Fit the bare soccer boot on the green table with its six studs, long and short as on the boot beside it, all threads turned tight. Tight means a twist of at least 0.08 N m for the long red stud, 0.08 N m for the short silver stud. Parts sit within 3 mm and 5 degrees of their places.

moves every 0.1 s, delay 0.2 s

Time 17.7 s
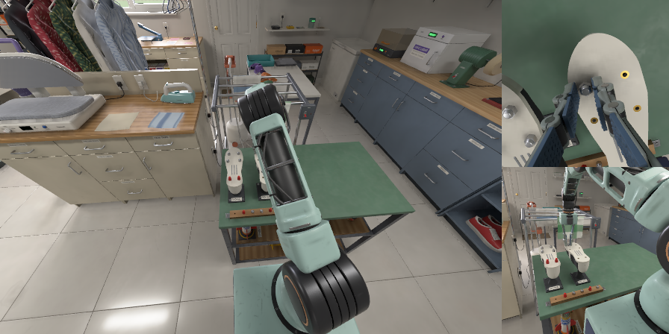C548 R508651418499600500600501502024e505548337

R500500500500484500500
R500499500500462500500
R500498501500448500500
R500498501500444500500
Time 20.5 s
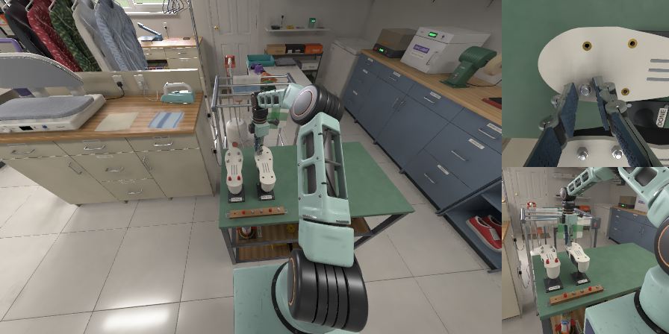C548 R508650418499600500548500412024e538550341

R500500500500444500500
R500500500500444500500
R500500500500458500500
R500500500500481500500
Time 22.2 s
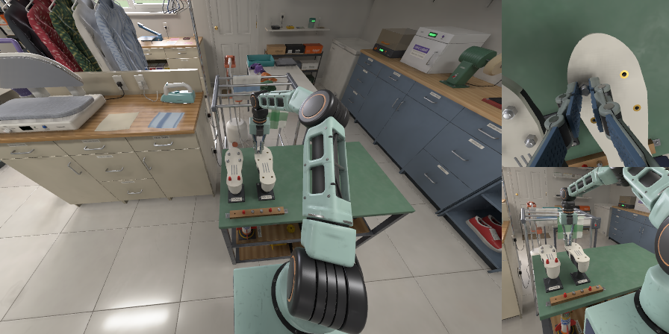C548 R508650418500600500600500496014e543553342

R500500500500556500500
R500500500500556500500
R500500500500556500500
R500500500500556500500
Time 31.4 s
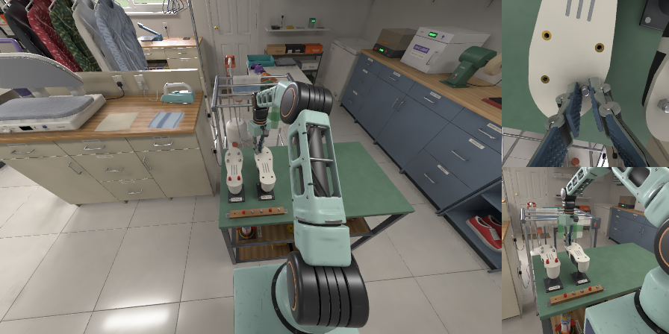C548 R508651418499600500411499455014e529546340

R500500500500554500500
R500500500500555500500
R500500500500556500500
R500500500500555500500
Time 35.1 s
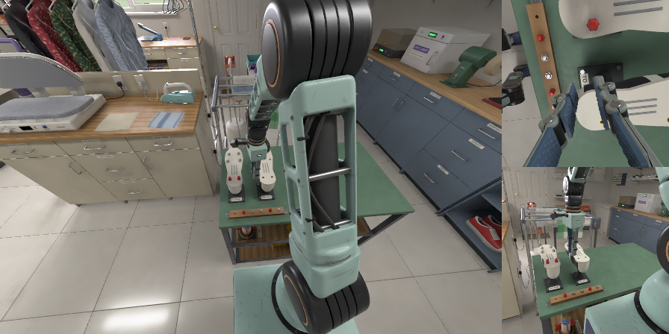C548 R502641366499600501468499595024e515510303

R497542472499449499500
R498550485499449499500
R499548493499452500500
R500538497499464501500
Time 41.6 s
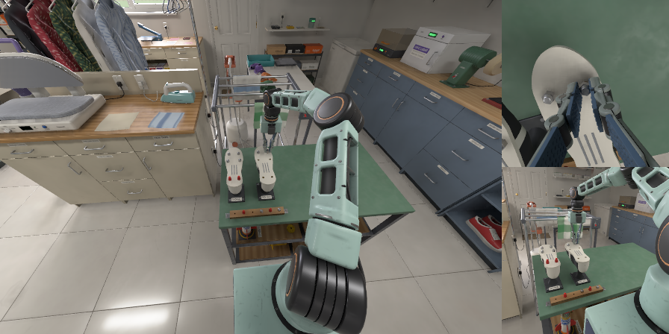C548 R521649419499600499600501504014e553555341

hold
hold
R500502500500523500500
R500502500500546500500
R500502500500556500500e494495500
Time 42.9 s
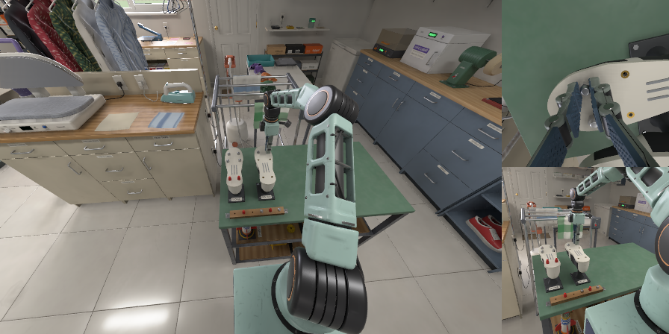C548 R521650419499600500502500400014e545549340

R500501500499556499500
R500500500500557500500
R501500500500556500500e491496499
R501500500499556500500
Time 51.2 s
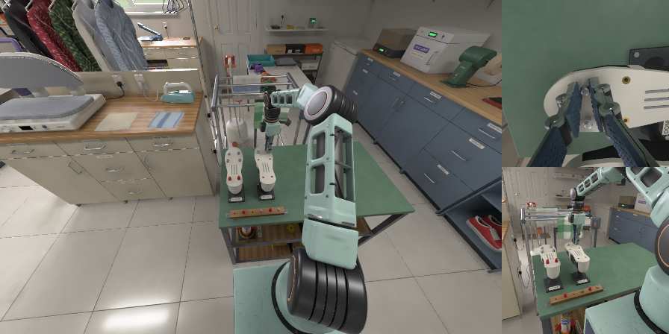C548 R521650419499600500516500401014e545550340

R500500500499556500500
R500500500499557500500
R500500500500556500500
R500500500500556500500
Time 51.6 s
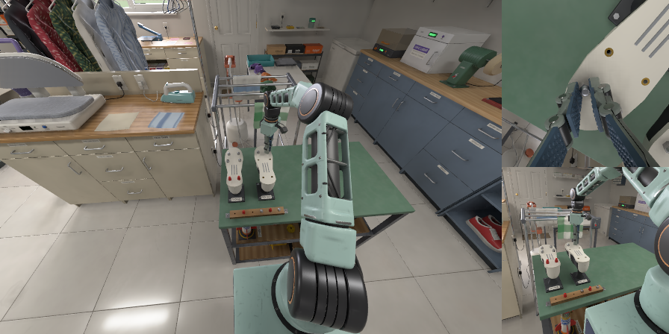C548 R521650419499600500438499422014e540548340

R500500500499556500500
R500500500499555499500
R500500500500555499500
R500500500500556500500
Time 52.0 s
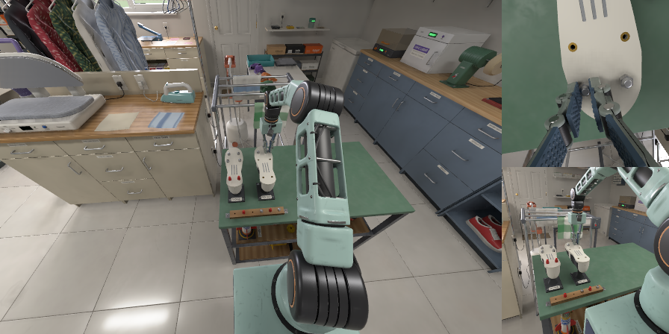C548 R521650419499600500400499494014e535546340

R500500500500557500500
R500500500500556499500e489500500
R500500500500555499500
R500500500500556500500
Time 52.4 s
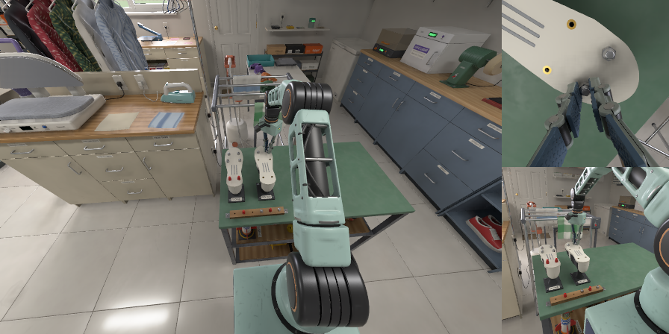C548 R521650419499600500429499570014e528545339

R500500500500556500500
R500500500499556500500
R500500500499556500500
R500500500500557500500
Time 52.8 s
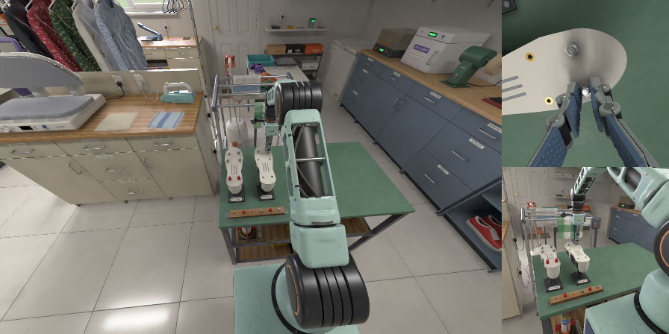C548 R521650419499600500504500600014e524545339

R500500500500556499500
R500500500499555499500
R500500500500556500500
R500500500500547500500
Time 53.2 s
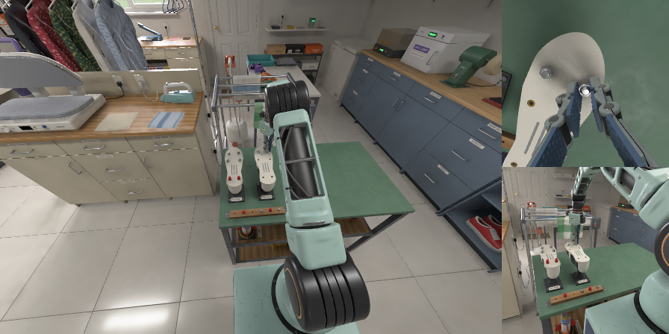C548 R521650419499600500577501563014e518546339

R500500500500526500500
hold
hold
R500500500500500500510
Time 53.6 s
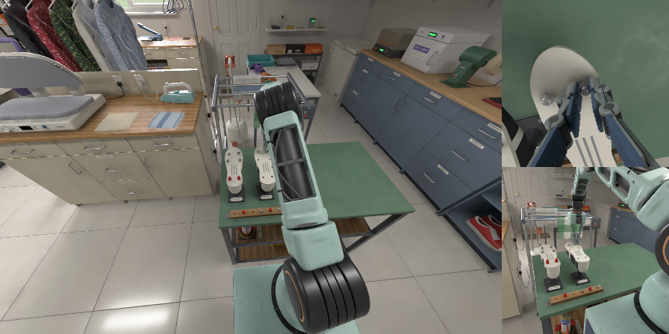C548 R521650419499600500600501505014e513547339

hold
hold
hold
R500500500500498500500
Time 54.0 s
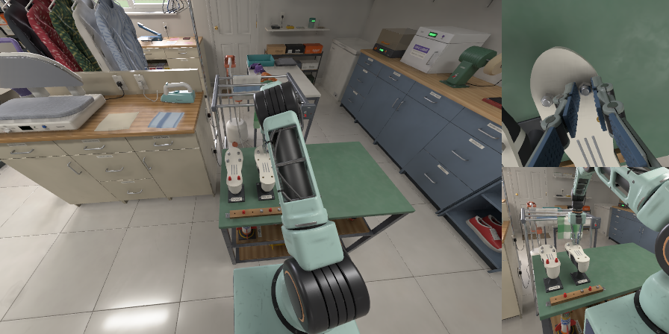C548 R521650419499600500600501504024e513547339

R500500500500481500500
R500500500500459500500
R501499500500447500500
R501500500500445500500
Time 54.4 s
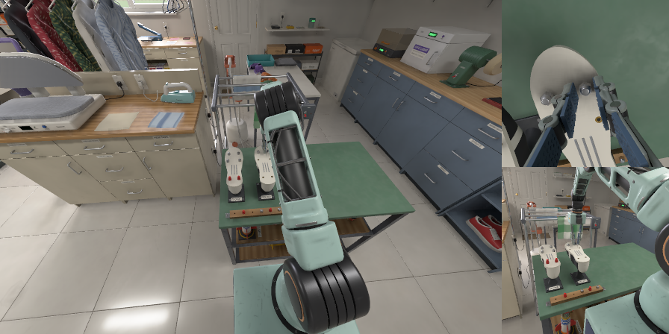C548 R521650419499600500599501515024e514547339

R500500500500444500500
R500500500500444500500e515497501
R500500500501444500500
R500500500500444500500
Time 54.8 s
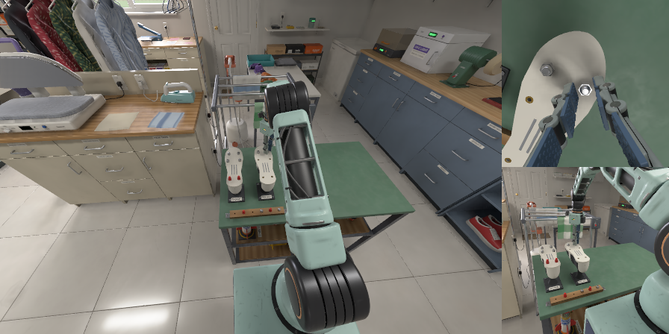C548 R521650419499600499557501582024e519546339

R500500500500443500500
R500500500500444500500
R500500499500444500500
R500500500500444501500
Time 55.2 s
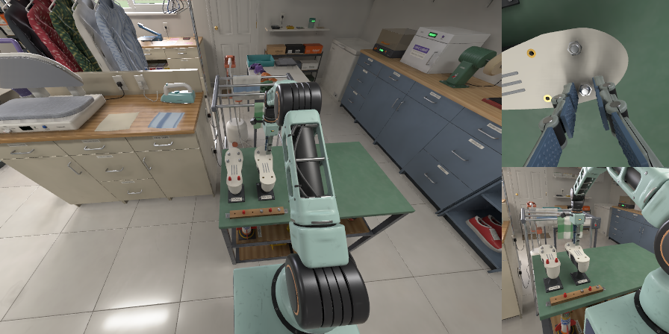C548 R521651419500600500477500597024e525545339

R500500501500444501500
R501500500500445500500
R500500499500444500500
R499500499500444500500e516504501
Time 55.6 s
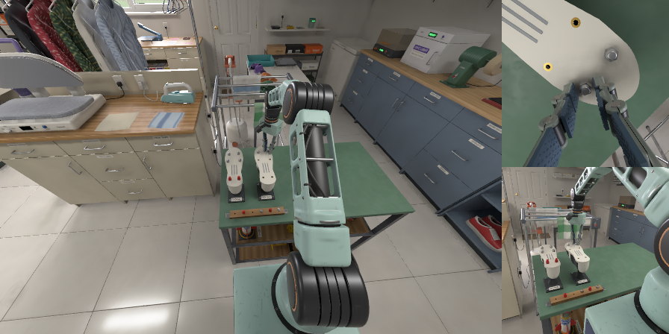C548 R521651419499600500413499549024e530545339

R500500500500444500500
R500501500500444500500
R500500500500444500500
R500500500500444500500
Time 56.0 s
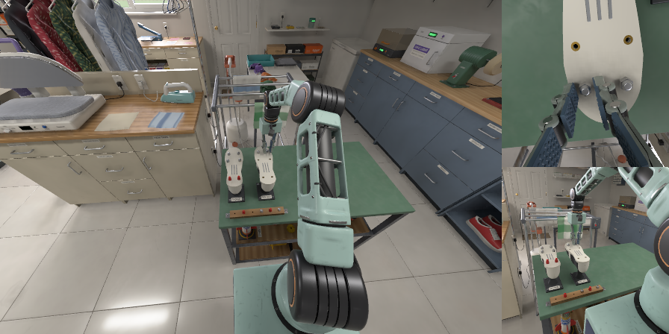C548 R521650419499600500406499467024e537546340

R500500500500445500500
R500501500500444500500
R500500500500444500500
R500500500500443501500
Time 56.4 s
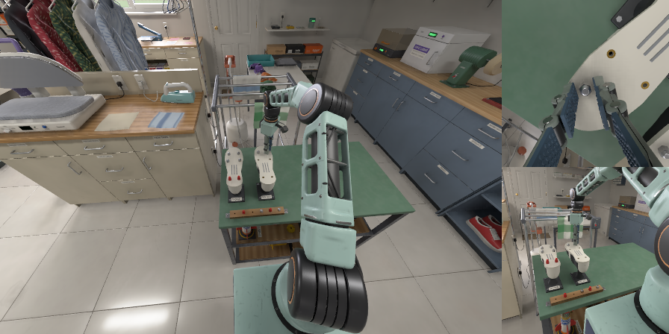C548 R521650419500600500461499408024e541548340

R500500500500444501500
R500500500500445500500
R500500500500445500500e512508501
R500500500500444500500
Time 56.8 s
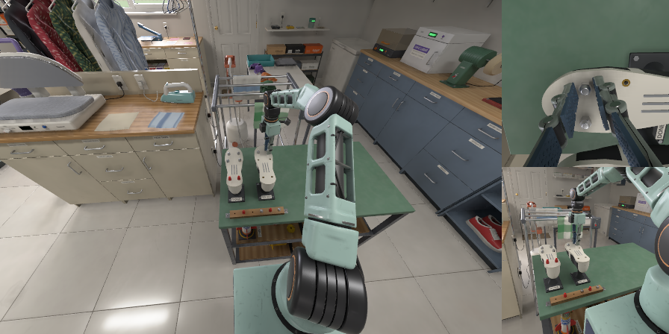C548 R521650419499600499543500410024e546551340

R500501500500444500500
R500500500500446500500
R500500500500463501500
R501500501500484501500
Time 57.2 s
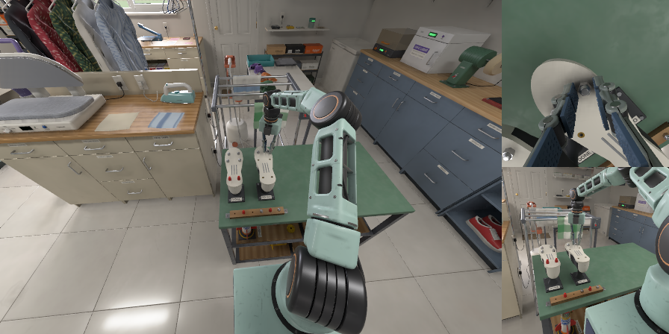C548 R521650419500600499596500471024e550554341

R500500500
hold
R500500500500501500476
hold
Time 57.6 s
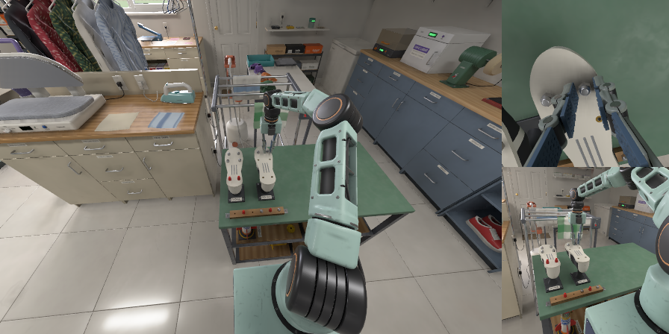C548 R521650419499600499600501505024e552556341

hold
hold
hold
hold
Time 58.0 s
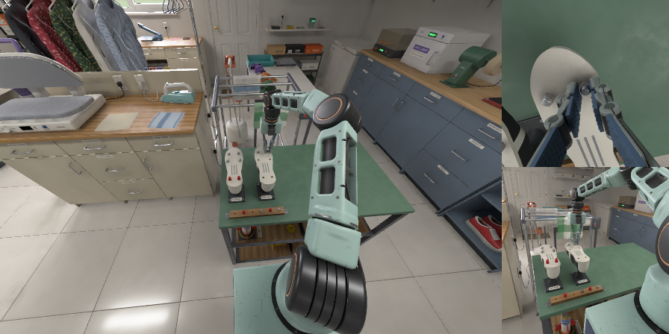C548 R521650419499600499600501504014e552556341

R500500500500501500500
R500500500500518500500
R500500500500540499500
R500500500500552499500
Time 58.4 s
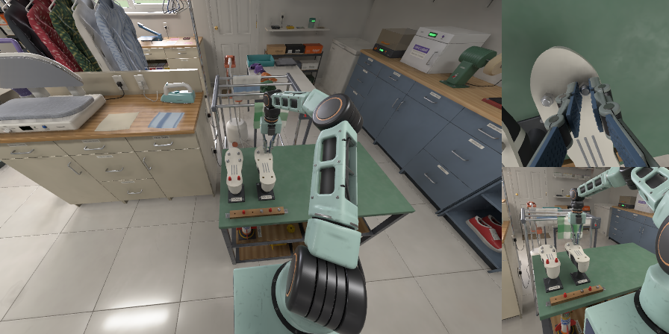C548 R521650419499600499600501503014e552556341

R500500500500555499500e493494499
R500500500500555499500
R500500500500555500500
R500500500500555500500
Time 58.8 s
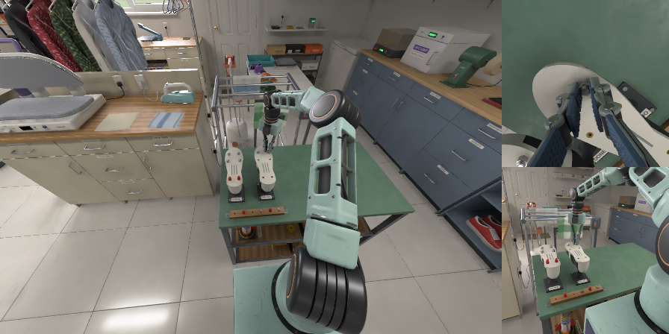C548 R521650419499600500579500439014e549553341

R500500500499555500500
R500500500499555500500
R500500500500555499500
R500500500500554499500
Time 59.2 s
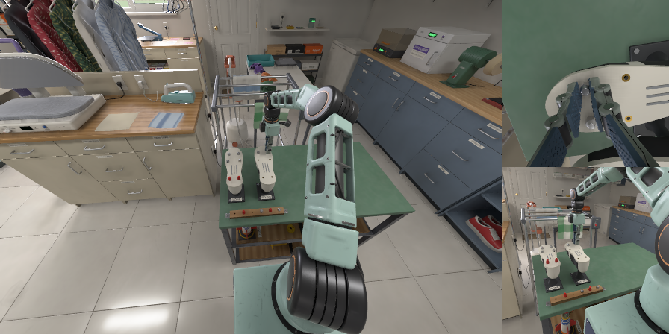C548 R521651419499600500509500400014e545550340

R500500500499554500500
R500500500499555500500
R500500500500555500500
R500500500500555500500e490497499
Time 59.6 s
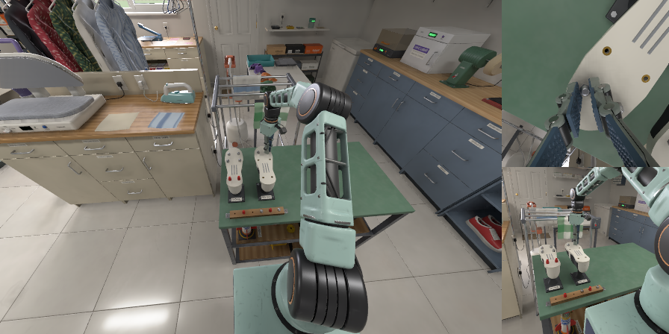C548 R521651419499600500434499425014e540547340

R500500500499555500500
R500500500499555500500
R500500500500555499500
R500500500500554499500
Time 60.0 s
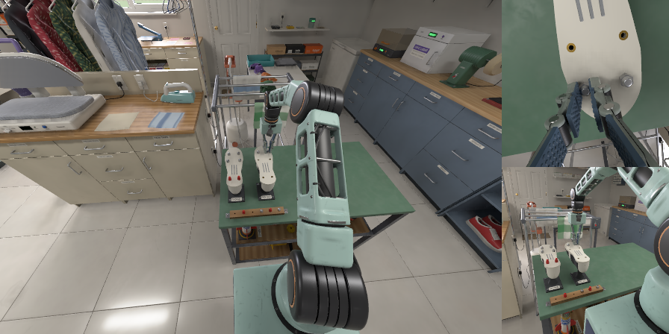C548 R521650419499600500400499498014e535546340

R500500500500555500500
R500500500500555500500
R500500500499555500500
R500500500499555500500
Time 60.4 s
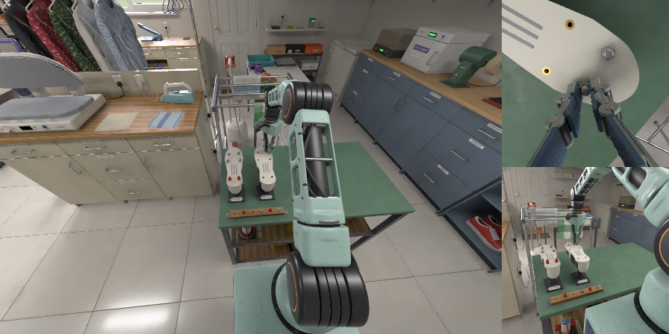C548 R521651419499600500430499572014e529545339

R500500500500555499500e490501500
R500500500500555499500
R500500500500554500500
R500500500500555500500
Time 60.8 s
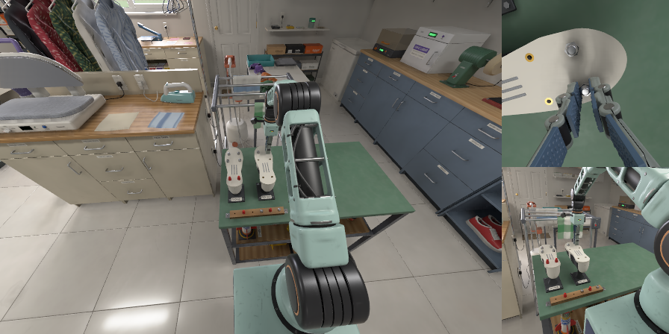C548 R521651419499600500505500600014e523545339

R500500500499555500500
R500500500499555500500
R500500500500554500500
R500500500500543499500
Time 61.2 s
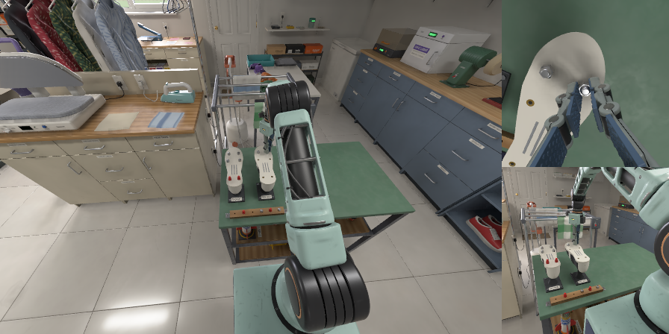C548 R521651419499600500576501565014e518546339

R500500500500529499500
R500500500500516500500
hold
hold
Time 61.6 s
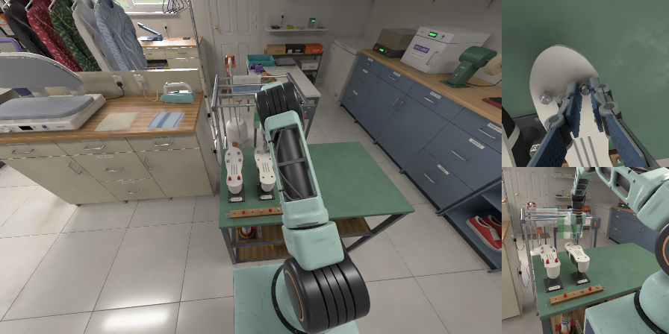C548 R521651419499600500600501507014e514547339

R500500500500501500510
hold
R500500500500500500500
hold
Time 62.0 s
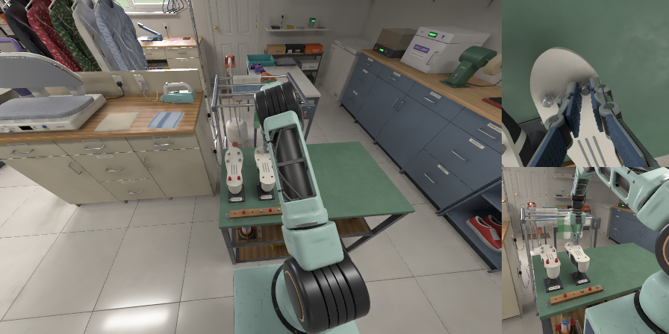C548 R521651419499600500600501502015e513547339

hold
R500494500500498500500
R500486499500494500500
R499478490500479500500
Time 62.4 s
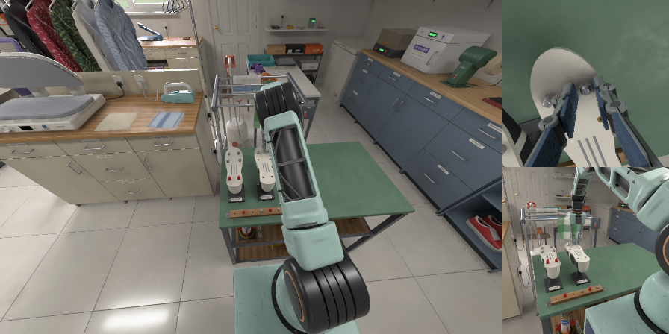C548 R521651419499600500600501502024e513547339

R497474477500461500500
R495480463500451500500
R493491451500449500500
R492499446500449500500
